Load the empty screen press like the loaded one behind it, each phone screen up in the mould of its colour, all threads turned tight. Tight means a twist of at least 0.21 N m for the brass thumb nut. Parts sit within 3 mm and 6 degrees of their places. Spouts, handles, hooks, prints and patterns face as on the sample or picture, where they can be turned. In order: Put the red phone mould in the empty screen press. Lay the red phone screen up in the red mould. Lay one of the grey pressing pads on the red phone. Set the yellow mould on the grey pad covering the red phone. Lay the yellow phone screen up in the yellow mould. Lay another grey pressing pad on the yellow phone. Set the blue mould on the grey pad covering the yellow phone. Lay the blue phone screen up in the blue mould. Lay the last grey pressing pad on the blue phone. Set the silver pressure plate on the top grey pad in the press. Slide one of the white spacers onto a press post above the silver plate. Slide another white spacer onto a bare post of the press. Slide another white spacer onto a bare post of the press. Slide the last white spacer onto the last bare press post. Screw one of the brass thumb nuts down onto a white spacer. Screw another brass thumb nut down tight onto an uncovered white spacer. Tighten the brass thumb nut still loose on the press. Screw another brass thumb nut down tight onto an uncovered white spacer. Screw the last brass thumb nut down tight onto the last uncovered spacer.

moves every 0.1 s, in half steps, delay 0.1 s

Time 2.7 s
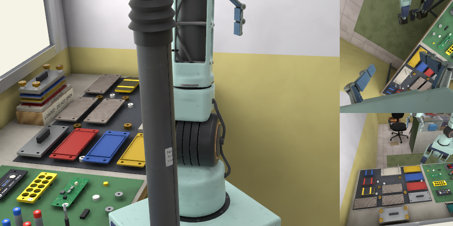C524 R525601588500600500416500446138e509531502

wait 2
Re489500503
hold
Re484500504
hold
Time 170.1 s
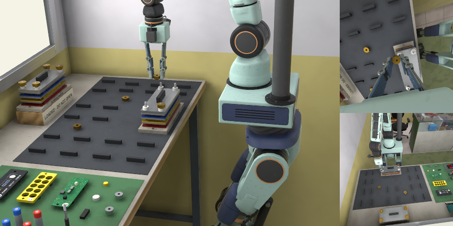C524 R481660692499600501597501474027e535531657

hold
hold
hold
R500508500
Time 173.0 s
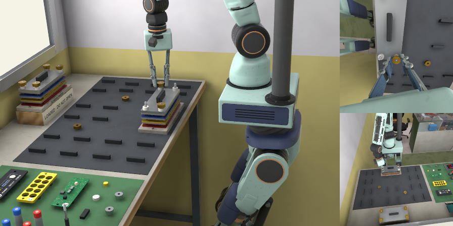C524 R483667691500600499400500503027e527533650

R499502503500614500500
R499502503500612500500e478508471
R499502503502610499500
R499502503502610499500
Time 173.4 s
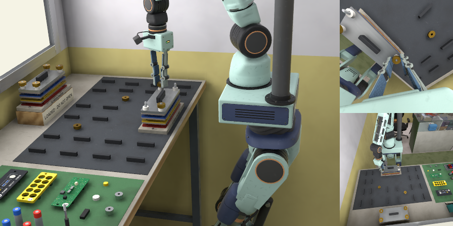C524 R483667691499600499428500570027e523534645

R501502502502612499500
R501502502500610500500
R501500502500610500500
R501500502502596499500
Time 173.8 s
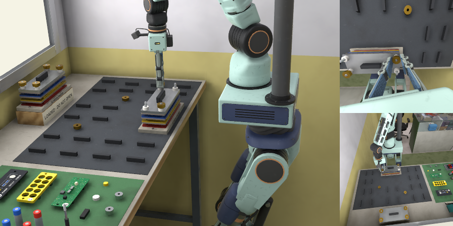C524 R483667691499600499513501599027e518537638

R501500502502576499510
R500500500502542499508
R500500500500508500500
R500502500500474500500
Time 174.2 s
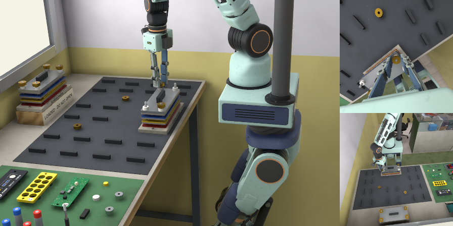C524 R483667691500600500564500577034e514540632

R500502500500446500500
R500500500500418500500
R500498500500400500500
R500500500500394500500
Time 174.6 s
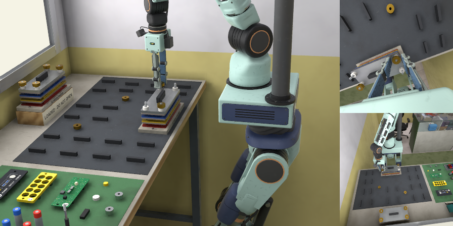C524 R483667691499600500531500595035e517538637

R500500500502390499500
R500500500500390500500
R500500500500388500500
R500500500500392500500
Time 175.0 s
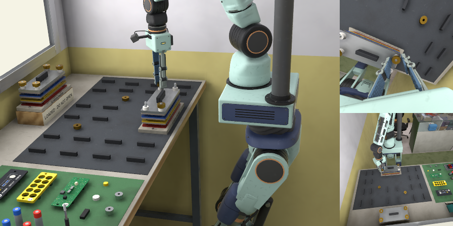C524 R483667691500600500451500587035e522535644

R499500498500392500500
R500500500500390500500
R500500500500392500500
R500500500500392500500
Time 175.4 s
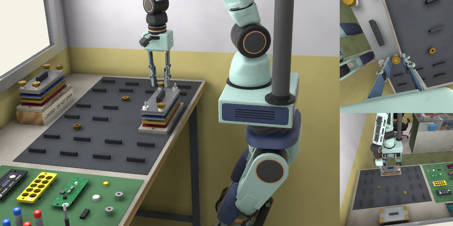C524 R483667691500600500402500522035e526533649

R500500500500390500500
R500500500500392500500
R500498500500390500500
R500500500502392499500
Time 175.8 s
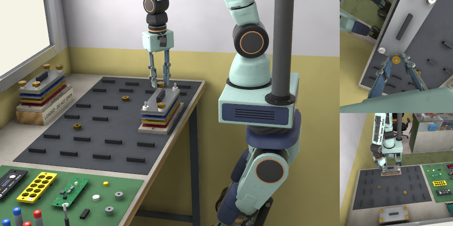C524 R483667691499600500418499442035e529533653

R500500500502390499500
R500500500499390498500
R500500500499390498500
R500500500500390500500
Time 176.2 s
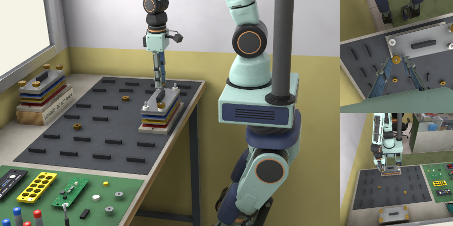C524 R483667691500600500477500403035e530532655

R500500500500390500500
R500500500500392500500
R498500501500392500500
R500500500500390500500
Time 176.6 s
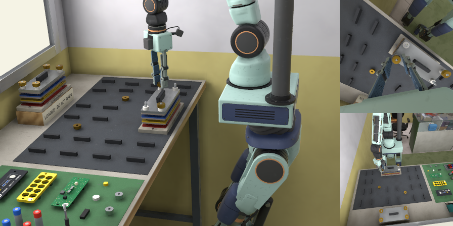C524 R483667691500600500565500424035e532532658

R500500500500394500500e504500502
R500500500500410500500
R500500500500432500482
R500500500500464500500
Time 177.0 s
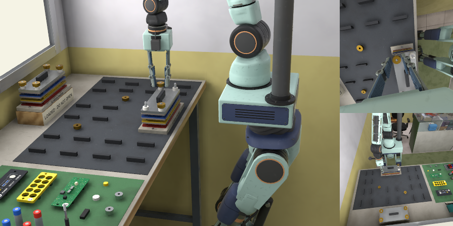C524 R483667691500600500600500491035e532532659

R499500498500486500500
hold
hold
hold
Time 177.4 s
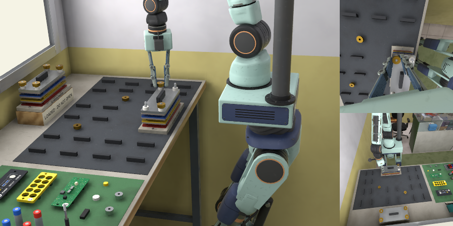C524 R483667691500600500600500508027e533532659

hold
R497498499500528500500
R497498499500558500500
R497498499500584500500
R497498499501602502500
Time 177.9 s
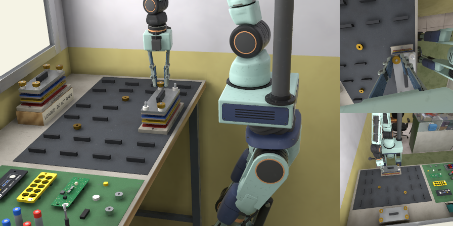C524 R483667691500600500598500481027e533532659

R497498499501612502500
R497498499498614501500
R497498499498612501500
R497498499501610502500
